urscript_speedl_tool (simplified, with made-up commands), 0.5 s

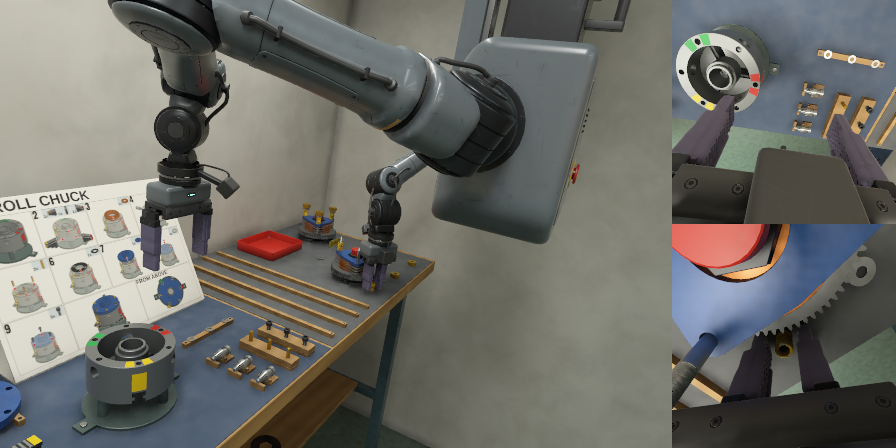R 171 504 1192, 0 100 0, 85 0 52, 28. L -226 302 738, 0 100 0, 48 0 88, 94. Base. Camera 1376, 4 28 96, 99 -14 0

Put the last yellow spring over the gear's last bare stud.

right: speedl(in_tool([0.000, 0.000, 0.000, 0.00, 0.00, 0.00]), a=5)
right: rq_move(231)
left: speedl(in_tool([0.000, 0.000, 0.000, 0.00, 0.00, 0.00]), a=5)
left: rq_move(0)
set_base([0.000, 0.000, 0.000])
